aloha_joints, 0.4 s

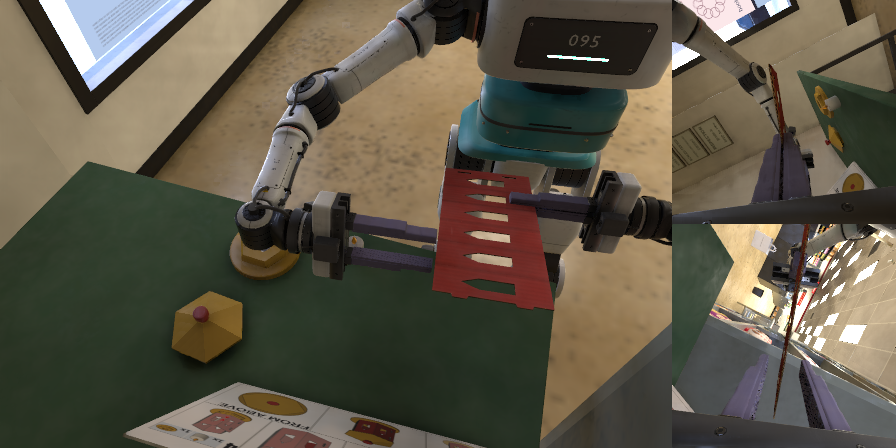R joints 65 48 -59 54 -21 89 -18, 551 -209 202, -2 100 -1, -31 1 95, 42. L joints 39 40 -55 113 128 -34 2, 389 -73 154, 0 -100 0, 31 0 -95, 1. Torso joints 323. Base. Camera 950 -211 755, -59 -20 -78, -23 97 -6
[0.682, 0.696, -0.963, 1.970, 2.231, -0.591, 0.033, 0.01, 1.134, 0.832, -1.022, 0.949, -0.372, 1.551, -0.315, 0.33, 0.323, 0.000, 0.000, 0.000]

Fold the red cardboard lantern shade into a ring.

[0.684, 0.696, -0.963, 1.971, 2.230, -0.590, 0.036, 0.00, 1.119, 0.824, -1.056, 1.069, -0.342, 1.415, -0.308, 0.01, 0.322, 0.000, 0.000, 0.000]
